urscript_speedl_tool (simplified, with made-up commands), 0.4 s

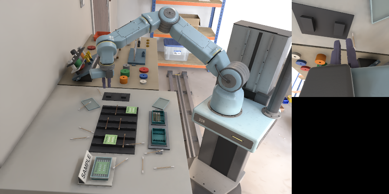R -152 579 987, 0 100 0, -93 0 -36, 12. Camera 639, 3 54 84, 100 -5 0

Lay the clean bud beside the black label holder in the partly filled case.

speedl(in_tool([-0.104, 0.062, 0.000, -0.02, 0.00, -0.16]), a=5)
rq_move(212)
